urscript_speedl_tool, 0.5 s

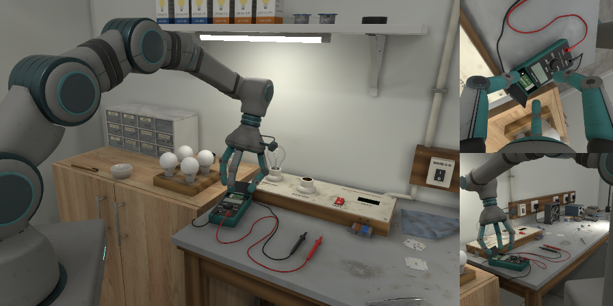R 26 424 956, -20 96 -21, -95 -24 -17, 76, tips 0 -48 179, 42 24 179, -42 24 179. Camera 498, 1 32 95, 100 -2 0

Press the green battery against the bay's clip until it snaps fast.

speedl(in_tool([0.011, -0.031, 0.050, 0.00, -0.01, -0.02]), a=5)
rq_move(149)
set_thumb([0.000, 0.000, 0.000])
set_index([0.000, 0.000, 0.000])
set_middle([0.000, 0.000, 0.000])
